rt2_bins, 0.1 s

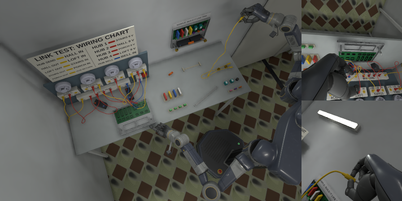R 574 -350 619, 75 14 -65, 64 12 76, 0, tips 19 35 106, 19 56 108, 7 45 63, -10 43 56, -22 42 51. L 614 411 241, 97 23 0, -6 25 97, 16, tips 15 -25 125, 15 -69 126, 7 -44 74, -10 -40 66, -21 -39 59. Base. Camera 411 607 1474, 25 -25 -93, -76 -65 -3

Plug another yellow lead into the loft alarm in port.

0 128 128 128 128 128 128 255 128 128 128 128 128 128 128 128 128 128 128 128 128 128 128 128 128 128 128 128 128 212 128 128 128 128 128 128 128 128 128 128 128 128 128 128 128 128 128 128
